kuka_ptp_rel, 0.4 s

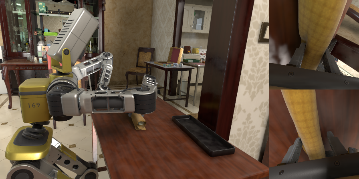R joints 94 25 -90 93 111 -85 -21, 407 -23 46, -22 22 -95, -97 0 23, 60. L joints 113 27 -125 142 27 -78 37, 406 61 44, 80 -21 -56, 57 0 82, 40. Torso joints 240. Base. Camera 103 -914 440, 30 92 -26, 95 -30 4

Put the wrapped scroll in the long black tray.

R: PTP_REL {A1 3.22, A2 3.67, A3 -2.04, A4 14.34, A5 -15.02, A6 7.80, A7 9.14}
L: PTP_REL {A1 5.58, A2 4.16, A3 4.30, A4 -5.89, A5 24.68, A6 15.02, A7 -12.98}
L: GRIP(34.6)
